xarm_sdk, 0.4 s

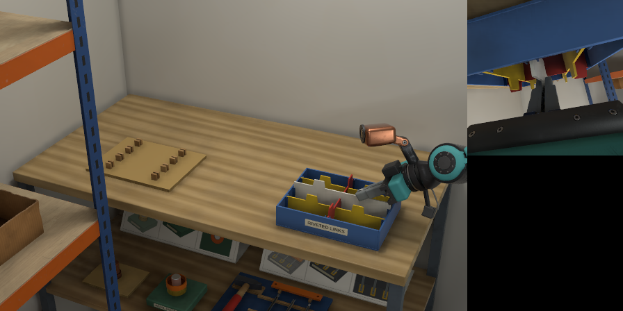R 631 -57 77, 84 -2 -55, 3 100 1, 2. Camera 313 1312 944, 37 -79 -48, -91 -42 -2
arm.set_servo_cartesian([631.1, -57.1, 77.0, 179.1, 56.7, 177.8])
arm.set_gripper_position(18)

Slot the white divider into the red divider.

arm.set_servo_cartesian([631.0, -56.9, 64.7, 179.1, 56.7, 177.9])
arm.set_gripper_position(2)
